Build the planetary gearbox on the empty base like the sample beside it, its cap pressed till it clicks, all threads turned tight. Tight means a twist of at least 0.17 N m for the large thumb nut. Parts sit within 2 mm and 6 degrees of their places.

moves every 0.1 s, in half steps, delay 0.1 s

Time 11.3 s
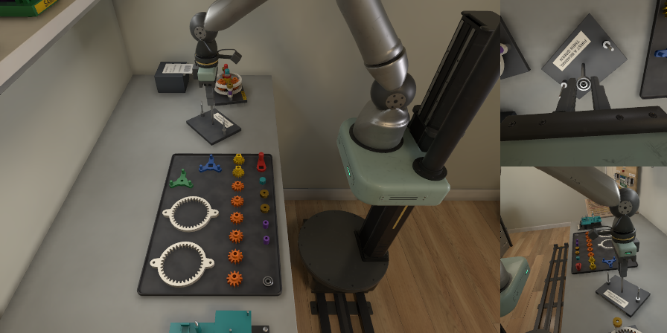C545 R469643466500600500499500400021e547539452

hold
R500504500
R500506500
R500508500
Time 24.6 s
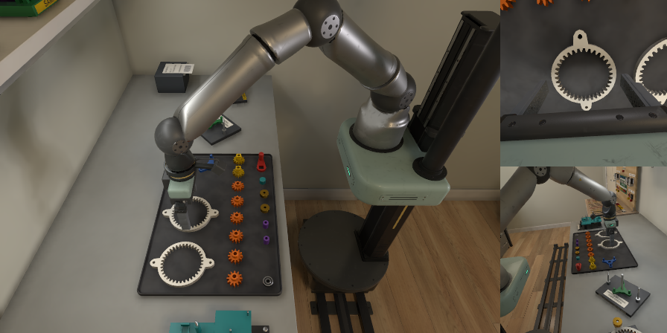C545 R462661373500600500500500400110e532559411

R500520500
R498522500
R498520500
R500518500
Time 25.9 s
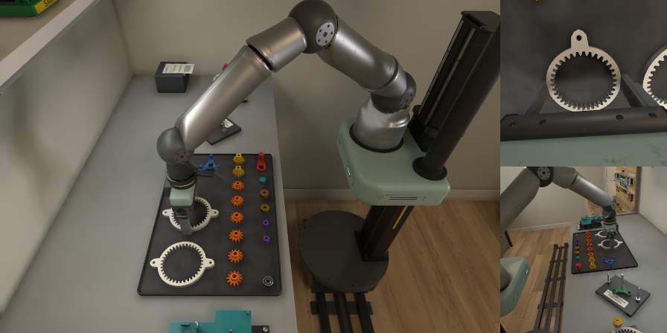C545 R462667373500600500500500400106e530562410

R500462504500502500500
R503448524500508500500
R504442548500514500500
R505450576500520500500
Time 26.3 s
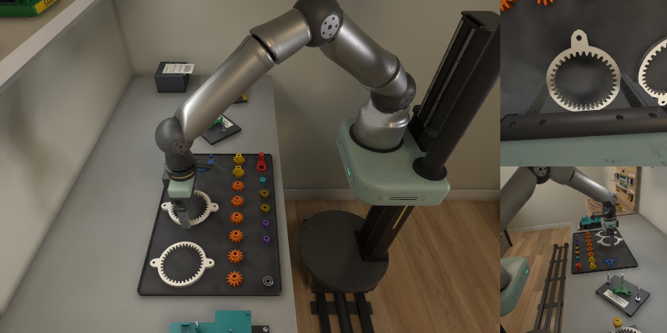C545 R462658377500600500496500400106e535555414

R507466596500526498500
R508474604500528498500
R508474606500528500500
R508474604500528500500
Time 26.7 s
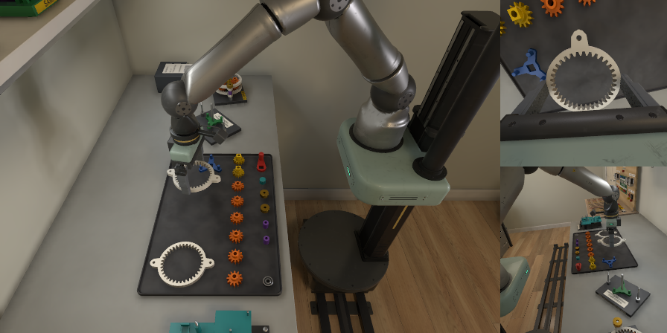C545 R464650398500600500476500403106e540546424

R506474604500528500500
R506476604500528500500
R508476606502528500500
R508476604502528498500
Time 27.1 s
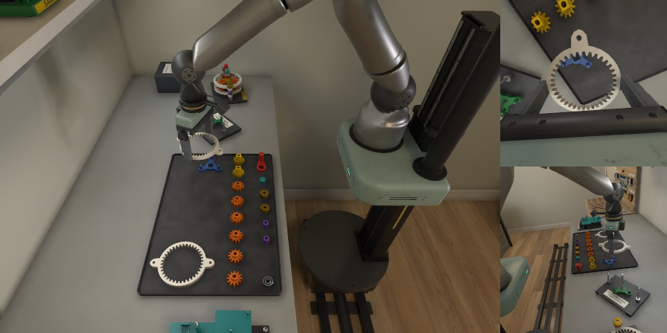C545 R466644422499600499455499410106e545541433

R508476604500528498500
R506482606500528500500
R508488608500528500500
R508492606500528500500
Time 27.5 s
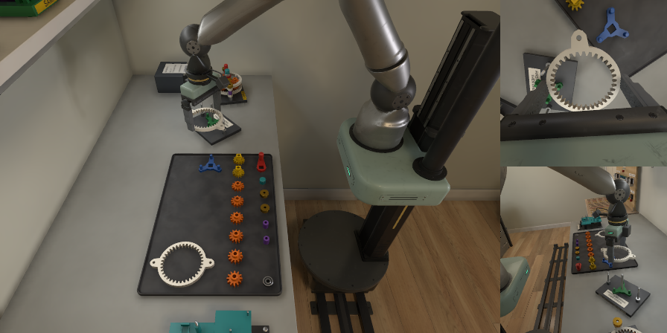C545 R468640445500600500437500422106e548538440

R506498600500528500500
R505516576502520500500
R502534546502512500500
R501540522
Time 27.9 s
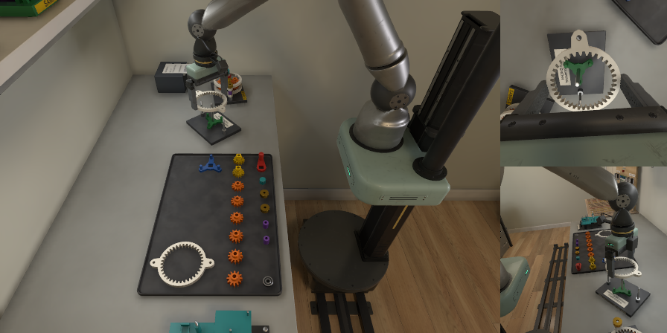C545 R469642465500600500424500435106e546540446

R500538506500502500500
R500524500
hold
hold
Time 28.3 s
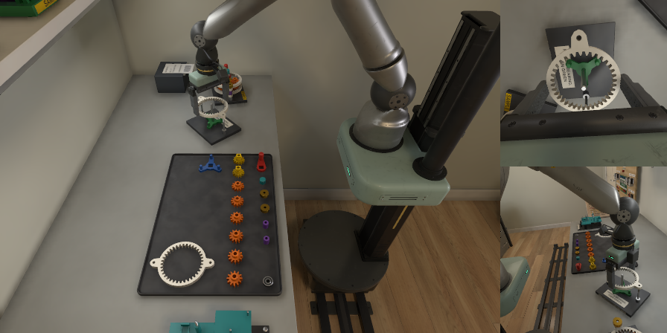C545 R469648466500600500423500436106e543541446

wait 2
R500502498
R500504498
R500506500
R500508500
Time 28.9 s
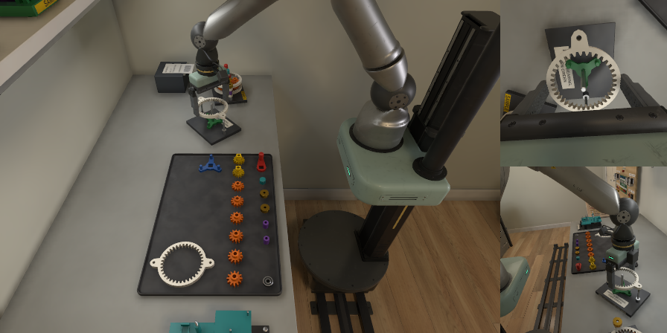C545 R469649466500600500423500436106e543542446

R500510500
R500512500
R500512500
R500510500
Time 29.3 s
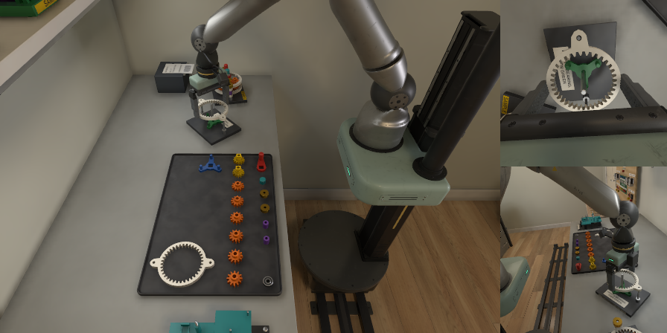C545 R469651466500600500423500436106e542543446

R500510500
R500508500
R500506500
hold
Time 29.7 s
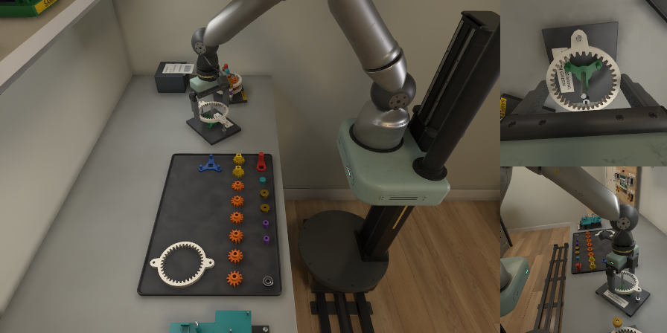C545 R469653466500600500423500436106e541543446

R500500500
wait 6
R498502502
hold
hold
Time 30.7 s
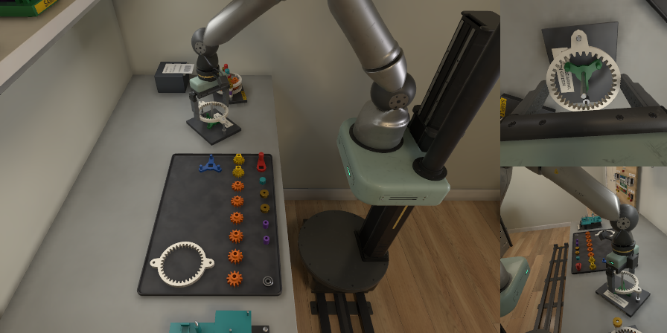C545 R469653466500600500423500436106e541543446

R498502500
hold
R498502500
hold
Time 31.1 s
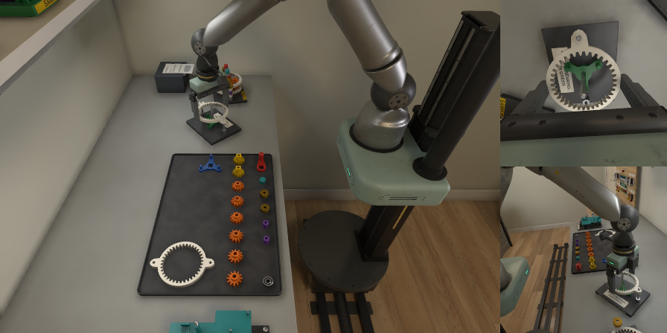C545 R469653466500600500423500436106e541543446

hold
R500510500
R500520500
R498526500
R498526500
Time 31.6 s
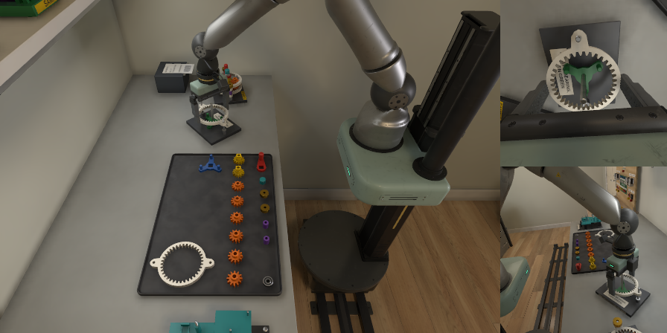C545 R469657466500600500423500436106e539545447

R498524500
R500518500500500500510
R500510500
hold
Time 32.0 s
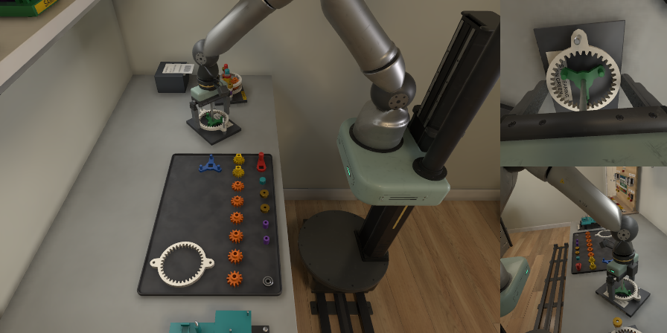C545 R469661466500600500423500436110e537546447

R500500500
R500496500
R500482500
R500460500
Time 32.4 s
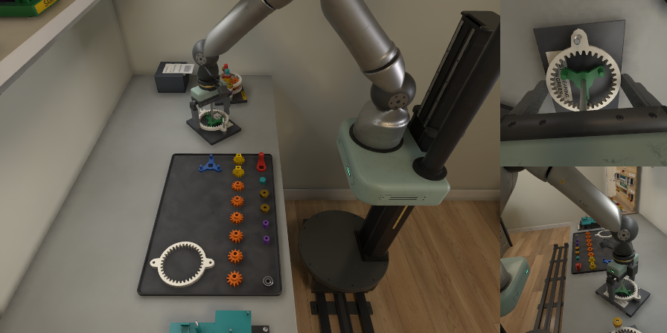C545 R469659466500600500423500436110e538546447

R500432500
R500414498500500500488
R504422488500498500500
R511446470500494500460
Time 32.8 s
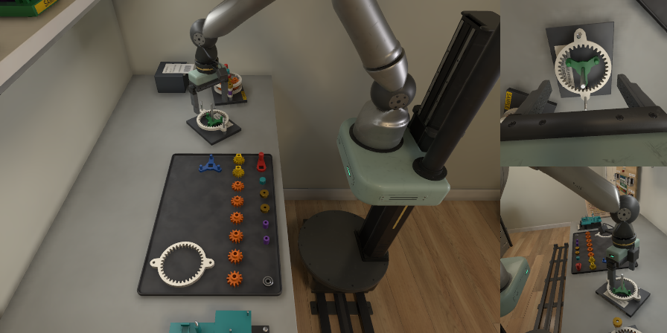C545 R470643465500600500424500435098e546540446

R518474441500486500500
R527494415500482500465
R533506405500480500500
R536510401500478500491
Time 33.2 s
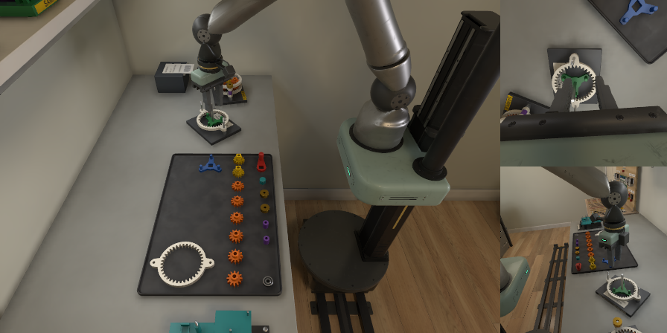C545 R475640448500600500432500426034e553535440

R534516401500478500500
R532522401500480500500
R532524401500480500500
R534526401500478498500
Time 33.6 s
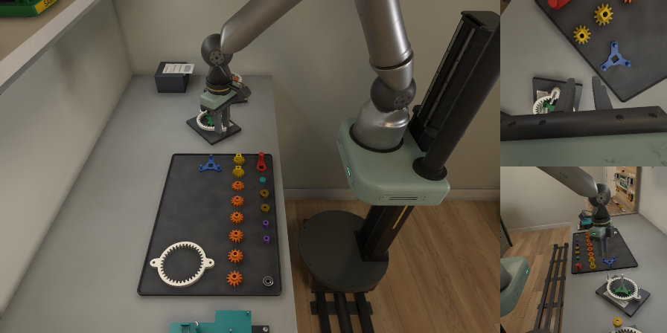C545 R482644426499600500445500416025e556534434

R533528403500478498500
R531528405498480500500
R531530407498480500500
R529532413500482500500
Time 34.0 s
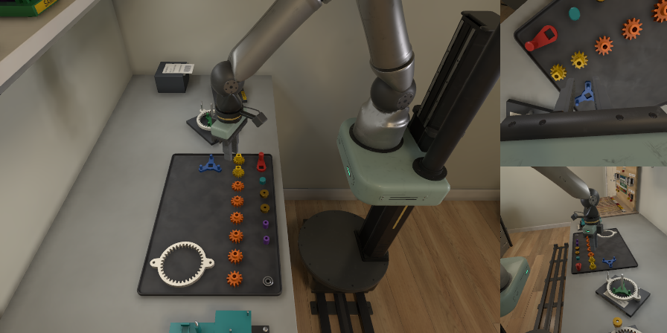C545 R489651405500600500460500408025e556535427

R520536441500488500500
R509534472498494500500
R502520492
R502506498500500500500
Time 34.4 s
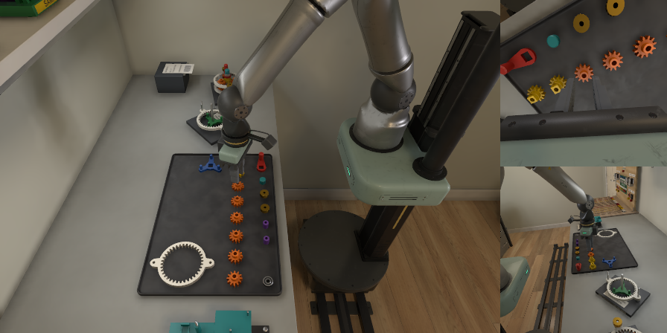C545 R492658396500600500466500406025e553537422

hold
hold
hold
hold
R498514500500500500497
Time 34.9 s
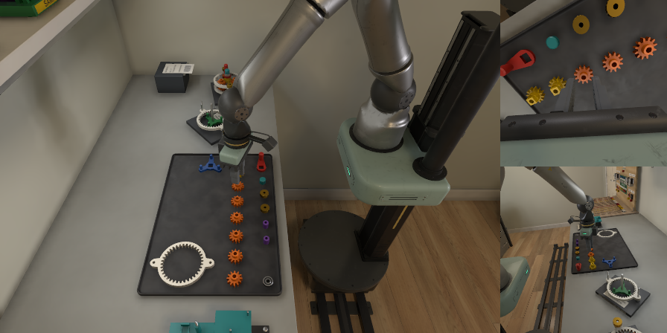C545 R492658396500600500465500406025e553537422

R498528500
R498532500
R500530502
R500518502
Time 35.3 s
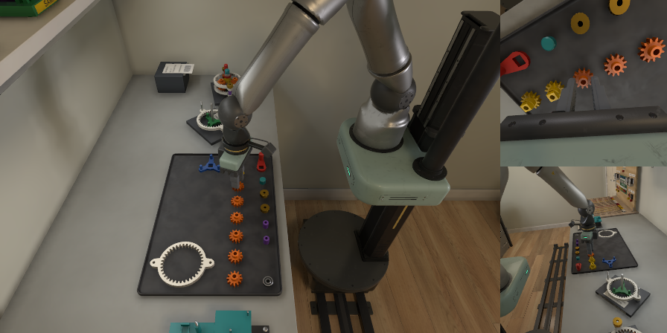C545 R492664396500600500466500406022e550540421

R500506500
hold
R500500500500500500485
hold
hold
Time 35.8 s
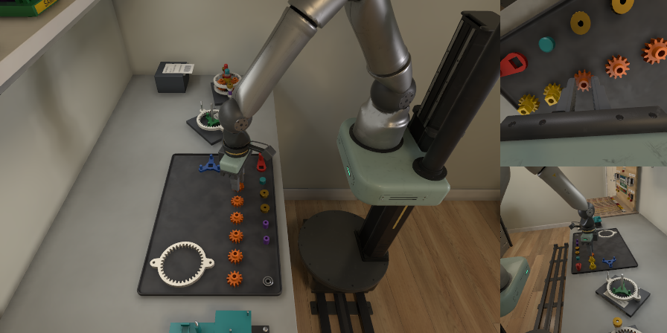C545 R492665396500600500465500406013e549540421

hold
R500490500
R500470500
R498448506500498500500
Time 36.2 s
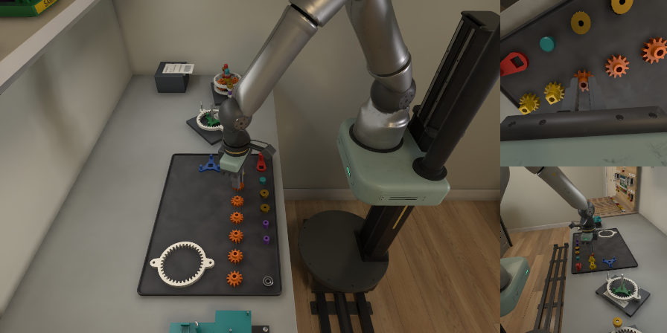C545 R492662396500600500465500406013e551539421

R491430516500492500500
R485430537500482500500
R474450563500472500500
R467466579500466500500
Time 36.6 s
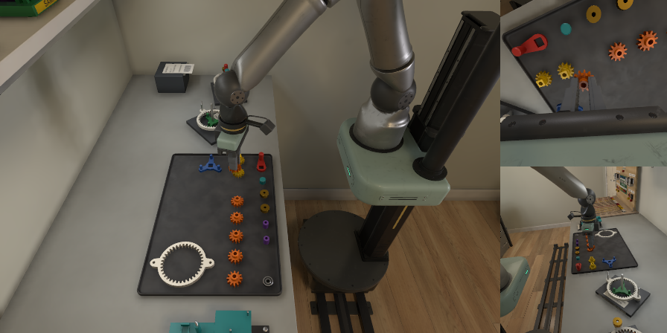C545 R489648405500600500478500402013e557534428

R465472583500464500500
R467472585500464500500
R465474585500462500500
R465476585502462500500
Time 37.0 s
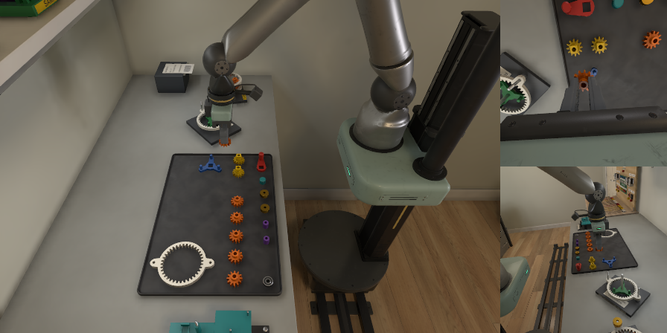C545 R481642424500600499507499400013e556534437

R465478585502462500500
R465480585500464500500
R465486585500464500500
R465490583500462500500
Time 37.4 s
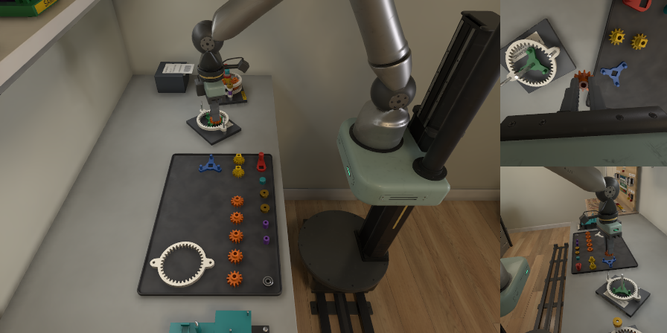C545 R473637443500600500535500406013e553535445

R465496581500462500500
R471510571502468502500
R480530549502478500500
R489550526500488500500
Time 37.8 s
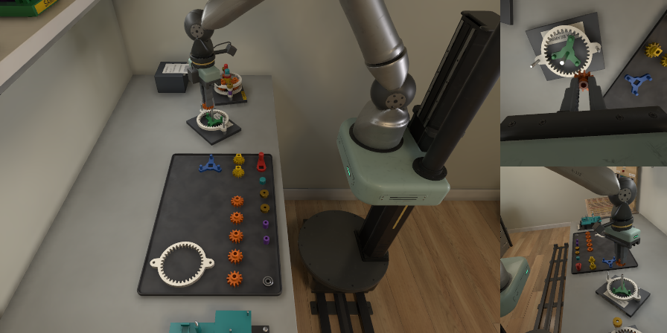C545 R467640458500600500556500417013e547539452

R496564510
R500562502
R500550498
R500532498
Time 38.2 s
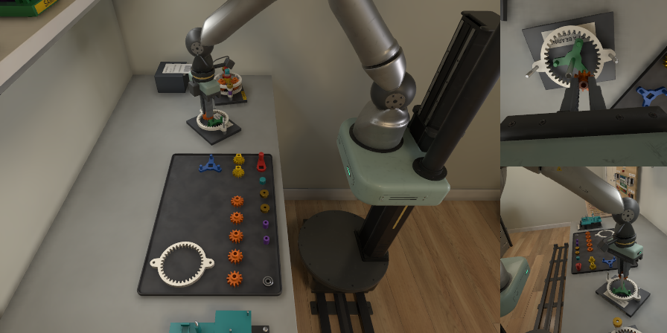C545 R467653459500600500557500418013e541544454

R500512500
hold
hold
hold
R500502500500502500500
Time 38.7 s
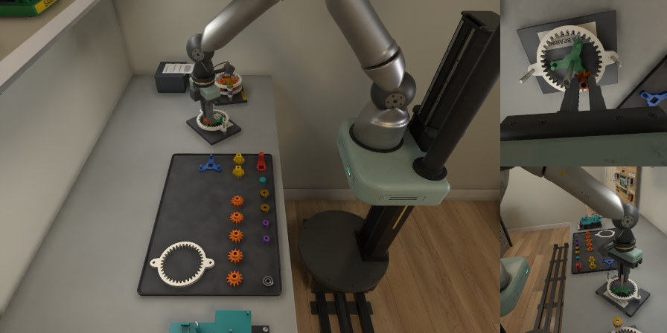C545 R467654459500600500557500418013e541544454

R500502500500504500500
R500504498500504500500
R500506498
R500510500
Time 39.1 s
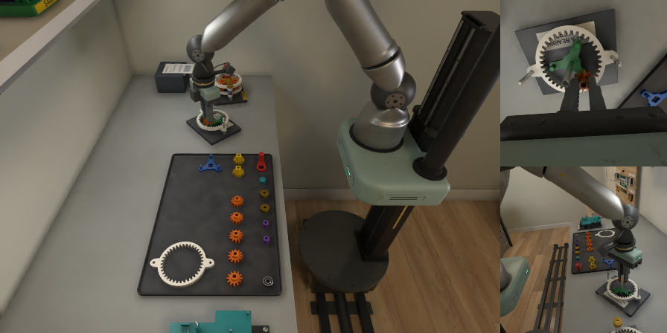C545 R467655459500600500555500417013e540544453

R500510502
R500508500
R502508500
R502510500
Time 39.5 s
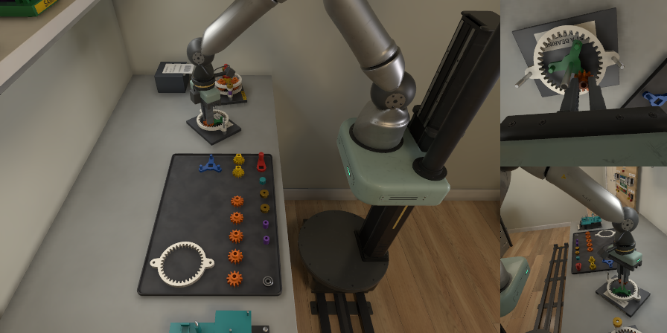C545 R467657459500600500555500417013e540545454

R500510500
R500508500
hold
R500500500
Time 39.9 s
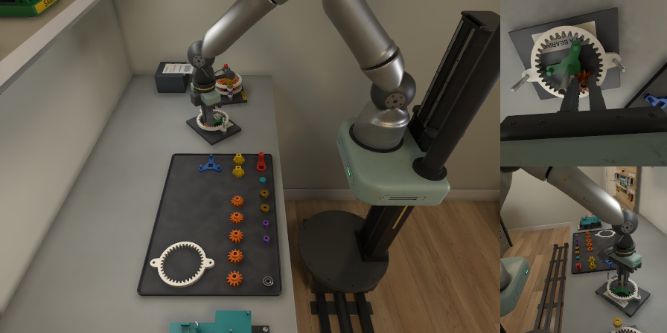C545 R467659459500600500555500417013e539546454

hold
hold
hold
R500500500500500500510
R500500500500500500509
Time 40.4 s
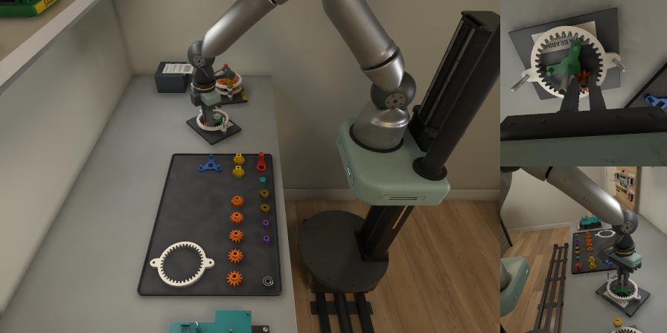C545 R467659459500600500555500417013e539546454

hold
hold
R500490500
R500476500
